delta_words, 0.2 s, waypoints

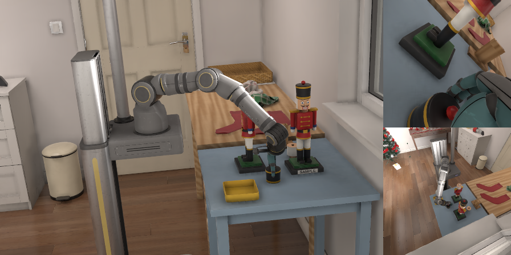R 250 778 1721, 1 100 1, 8 -1 100, 50, tips 13 8 104, 18 70 105, 3 70 105. Base. Camera 822, -2 32 95, 100 8 0

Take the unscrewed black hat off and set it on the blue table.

R up 1 tipaway 0 close 3t500499500i500501500m500501500 B500500500
